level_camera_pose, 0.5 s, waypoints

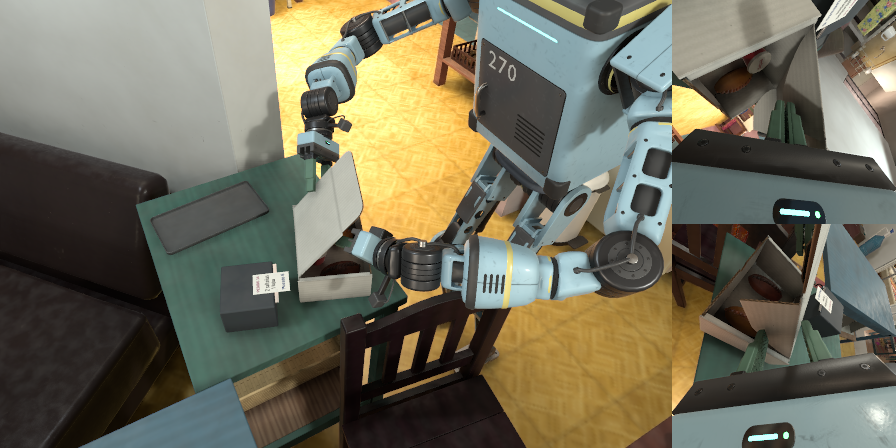R -42 722 799, -1 57 -82, -53 -70 -48, 47. L 7 715 633, -67 39 63, -63 -75 -20, 2. Base. Camera 856, 0 72 69, 100 0 0
R489680450499557418447430452047 L502679408433539563437425480002 B500500500

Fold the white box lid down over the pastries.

R490682450499559419447431451047 L502678407432539562437425479006
